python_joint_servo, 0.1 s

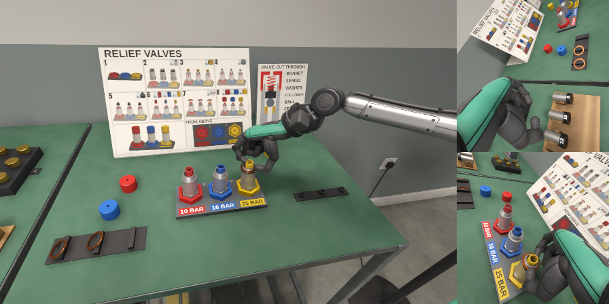R joints 103 80 -99 113 106 -48 -4, 478 -240 80, -12 21 -97, 82 57 2, 10, tips 17 28 107, 18 63 106, 7 44 66, -10 42 58, -22 40 53. L joints 116 75 -101 86 122 -71 -51, 521 361 153, 0 0 -100, -51 86 0, 13, tips 17 -27 107, 17 -67 108, 6 -43 74, -10 -41 66, -22 -40 59. Torso joints 222. Base. Head -22 31. Camera 149 -33 433, 71 -32 -63, -37 -93 6
right.servo_j([1.798, 1.394, -1.725, 1.964, 1.842, -0.841, -0.076])
right.gripper.move(0.010)
right.move_thumb(0.017, 0.028, 0.107)
right.move_index(0.018, 0.063, 0.106)
right.move_middle(0.007, 0.044, 0.066)
right.move_ring(-0.010, 0.042, 0.058)
right.move_little(-0.022, 0.040, 0.053)
left.servo_j([2.016, 1.301, -1.764, 1.506, 2.138, -1.243, -0.897])
left.gripper.move(0.013)
left.move_thumb(0.017, -0.027, 0.107)
left.move_index(0.017, -0.067, 0.108)
left.move_middle(0.006, -0.043, 0.074)
left.move_ring(-0.010, -0.041, 0.066)
left.move_little(-0.022, -0.040, 0.059)
torso.move(0.222)
base.move(0.000, 0.000, 0.000)
head.move(-0.380, 0.539)

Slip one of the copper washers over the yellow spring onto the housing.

right.servo_j([1.790, 1.388, -1.732, 1.959, 1.838, -0.835, -0.078])
right.gripper.move(0.012)
right.move_thumb(0.017, 0.027, 0.107)
right.move_index(0.018, 0.064, 0.106)
right.move_little(-0.021, 0.040, 0.053)
left.servo_j([2.016, 1.298, -1.764, 1.502, 2.139, -1.243, -0.898])
left.move_middle(0.006, -0.044, 0.073)
left.move_ring(-0.010, -0.041, 0.065)
head.move(-0.378, 0.539)
